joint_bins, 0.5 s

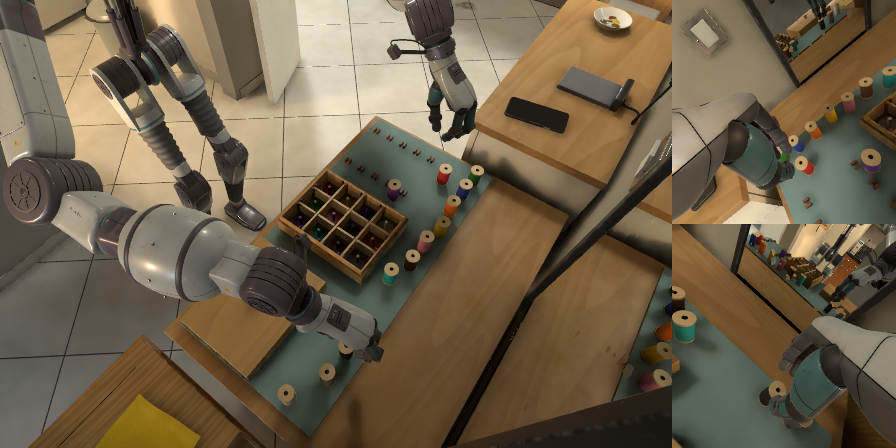R joints 62 32 -42 65 49 -58 2, 898 -294 97, 0 0 -100, 97 26 0, 42, tips 22 26 153, 30 89 155, 6 89 154. L joints 78 47 -73 94 51 -60 41, 796 215 184, -1 0 -100, -99 17 1, 13, tips 21 -42 153, 30 -74 154, 6 -75 154. Torso joints 543. Camera 1025 -485 899, -32 41 -85, 79 61 -1

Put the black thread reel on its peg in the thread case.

126 125 128 119 129 133 123 91 128 128 128 128 128 128 128 128 128 128 128 128 128 128 128 128 26 128 128 128 128 128 128 128 128 128 128
